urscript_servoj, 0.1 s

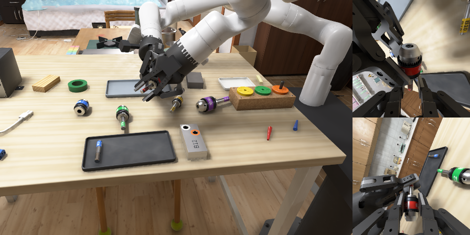R joints -5 74 -28 35 -48 78 35, 742 -14 120, -5 96 -28, 39 -24 -89, 29. L joints 29 41 -4 77 51 31 44, 752 41 113, 71 -1 -71, -65 38 -66, 26. Camera 708 609 413, -5 -83 -56, -100 3 5
servoj([-0.0928, 1.2866, -0.4866, 0.6166, -0.8422, 1.3693, 0.6113]) # right
rq_move(168) # right
servoj([0.5003, 0.7228, -0.0731, 1.3437, 0.8918, 0.5361, 0.7654]) # left
rq_move(176) # left

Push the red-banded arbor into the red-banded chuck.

servoj([-0.0926, 1.2725, -0.4842, 0.6335, -0.8359, 1.3263, 0.6595]) # right
rq_move(254) # right
servoj([0.4974, 0.6915, -0.0842, 1.3651, 0.8810, 0.5445, 0.7710]) # left
rq_move(188) # left
